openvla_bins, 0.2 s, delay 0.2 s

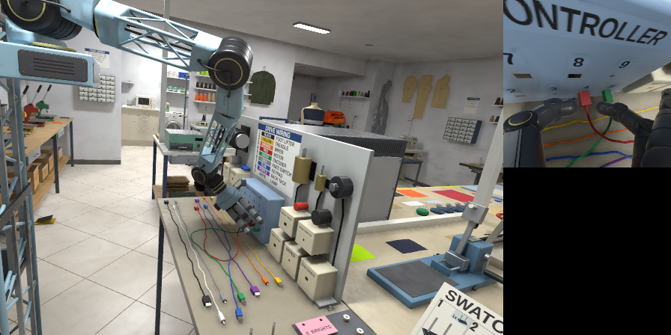R -12 225 1171, 62 76 17, 24 2 -97, 30, tips 0 -27 158, 30 124 157, 0 26 161, -30 124 158. Base. Camera 565, 11 -96 -24

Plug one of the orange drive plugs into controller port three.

114 108 133 128 128 128 50 128 128 128 128 128 128 128 128 128 128 128 128 128 128 128
